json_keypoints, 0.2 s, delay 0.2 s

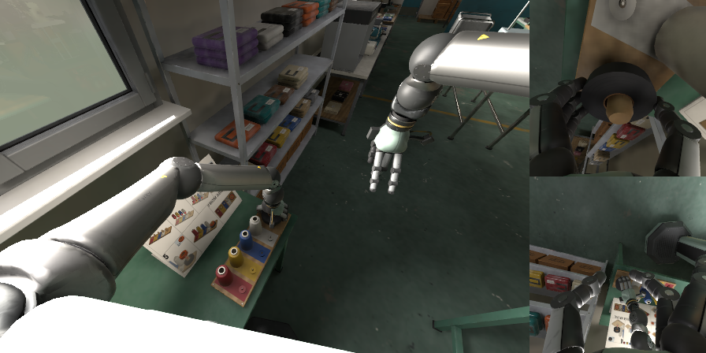R 607 -249 1221, 3 0 -100, -100 0 -3, 34, tips 0 -27 145, 23 103 129, 0 25 147, -23 102 130. L 602 53 863, 24 1 -97, -2 100 1, 98, tips 0 60 145, 23 -51 146, 0 -56 147, -23 -50 147. Base. Camera 135 12 1647, 65 11 -75, 16 -99 0
{"right": {"points": [603.3, -249.0, 1341.1, 633.5, -249.3, 1221.9, 579.9, -249.4, 1220.4], "thumb": [0.0, -26.7, 144.9], "index": [23.0, 103.0, 128.6], "middle": [0.0, 24.6, 146.6], "ring": [-23.0, 101.5, 130.2]}, "left": {"points": [573.6, 51.5, 979.5, 600.5, 112.3, 863.4, 603.3, -6.0, 862.4], "thumb": [0.0, 59.7, 144.9], "index": [23.0, -50.8, 146.3], "middle": [0.0, -56.4, 147.1], "ring": [-23.0, -50.2, 146.6]}, "base": [0.0, 0.0, 0.000]}

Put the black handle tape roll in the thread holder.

{"right": {"points": [603.3, -249.0, 1341.0, 633.6, -249.3, 1221.9, 579.9, -249.4, 1220.3], "thumb": [0.0, -27.1, 144.6], "index": [23.0, 103.2, 128.2], "middle": [0.0, 25.0, 146.5], "ring": [-23.0, 102.9, 129.2]}, "left": {"points": [572.7, 51.1, 968.6, 599.9, 104.5, 852.4, 602.3, 0.8, 851.6], "thumb": [0.0, 37.7, 145.9], "index": [23.0, -37.2, 146.3], "middle": [0.0, -48.5, 147.7], "ring": [-23.0, -39.1, 146.3]}, "base": [-0.1, 0.0, 0.000]}
